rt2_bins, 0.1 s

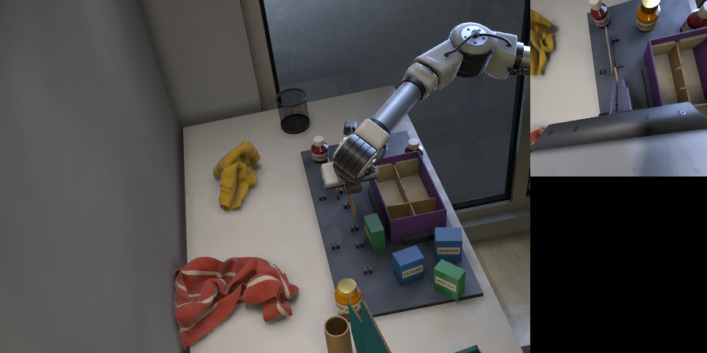R 813 -242 109, -16 -57 -81, -96 28 0, 1. Base. Camera 1277 730 1094, -21 -73 -65, -90 41 -16

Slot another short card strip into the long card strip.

0 127 128 141 128 128 150 255 128 128 128
